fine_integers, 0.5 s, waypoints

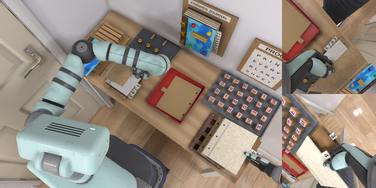R 408 -431 81, 7 99 -8, -1 -8 -100, 0, tips 13 35 104, 19 46 104, 5 44 105. L 477 157 134, 1 95 -33, 3 33 94, 0, tips 13 -34 103, 20 -44 105, 5 -44 105. Base. Camera 163 -223 1029, 24 29 -92, 54 -83 -12
40837,-43147,8089,-16547,599,-486,0,1296,3471,10403,1893,4560,10365,504,4393,10473,47696,15725,13400,-457,-25489,-18156,0,1280,-3395,10327,1987,-4374,10518,535,-4369,10480,0,0,0

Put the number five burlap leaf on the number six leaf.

40831,-43115,8089,-16535,602,-484,0,1624,7185,7994,1593,2790,9348,315,2298,8973,47546,15532,10528,-1163,-25452,-18641,24,1884,-7100,7823,1387,-2182,9221,347,-2393,9160,1,1,-4
